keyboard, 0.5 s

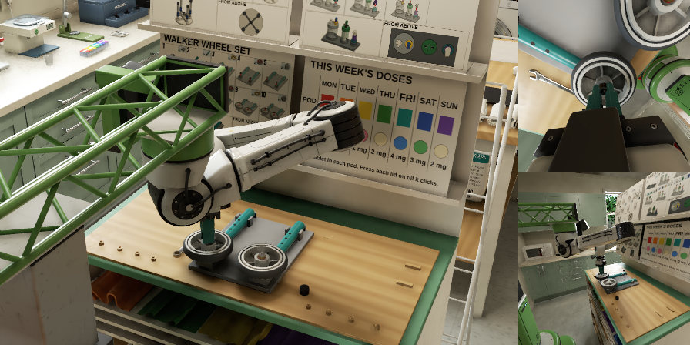R -119 958 1453, 0 100 0, 27 0 -96, 12. Base. Camera 1059, 0 47 88, 100 -1 0

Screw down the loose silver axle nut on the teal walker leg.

> e62 x12
